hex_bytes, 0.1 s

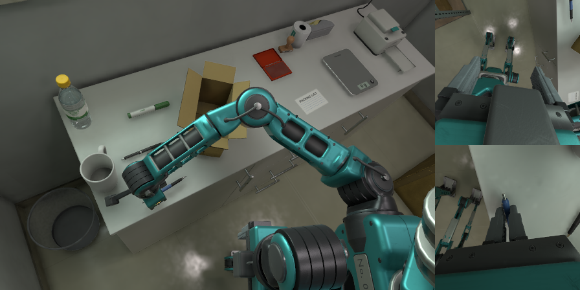R -34 819 233, 12 99 10, -60 -1 80, 12. L 145 495 25, 0 100 0, 0 0 100, 94. Camera 851, 16 88 44, 98 -18 0

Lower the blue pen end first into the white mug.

82B8387377E189C806FEB800800800800800800000
